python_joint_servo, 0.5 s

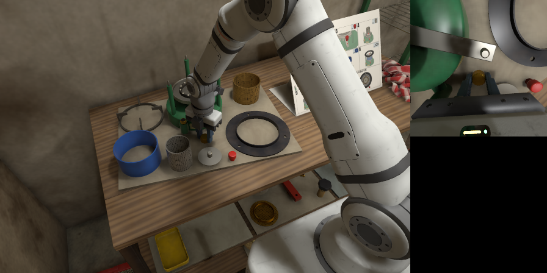R joints -14 41 106 0 32 -110, 573 129 30, 1 0 -100, -83 -56 -1, 30. Torso joints 478. Base. Camera -30 349 697, 65 -24 -72, -39 -92 -5
arm.servo_j([-0.248, 0.723, 1.844, -0.007, 0.564, -1.913])
arm.gripper.move(0.030)
torso.move(0.478)
base.move(0.000, 0.000, 0.000)

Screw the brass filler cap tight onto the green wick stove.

arm.servo_j([-0.250, 0.675, 1.842, -0.005, 0.614, -2.041])
arm.gripper.move(0.023)
